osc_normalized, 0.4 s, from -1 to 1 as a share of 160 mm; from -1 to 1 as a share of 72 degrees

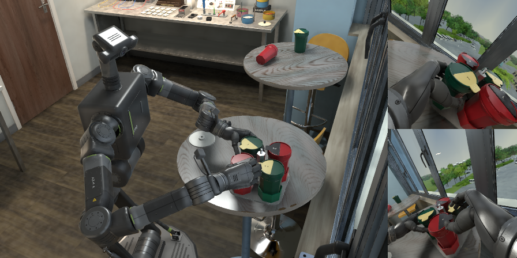R 516 -220 1219, 7 88 -47, 95 8 29, 41, tips 15 19 124, 21 75 125, 4 75 125, -13 76 122, -27 78 109. L 527 -55 1130, 50 -76 -42, -84 -54 -3, 76, tips 15 -2 124, 21 -93 125, 4 -92 125, -13 -92 122, -28 -88 109. Base. Camera 592 -1115 2014, -21 78 -59, 98 21 -6

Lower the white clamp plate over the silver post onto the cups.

[-0.353, 0.358, 0.013, -0.200, -0.148, 0.208, 0.13, 0.000, 0.000, 0.000, 0.000, 0.000, 0.000, 0.000, 0.000, 0.000, 0.000, 0.000, 0.000, 0.000, 0.000, 0.000, -0.067, 0.107, 0.059, 0.001, 0.001, -0.007, -0.72, 0.000, -0.008, 0.001, 0.000, 0.000, 0.000, 0.000, 0.006, 0.000, 0.000, 0.000, 0.000, 0.000, -0.013, -0.006, 0.000, 0.000, 0.000]
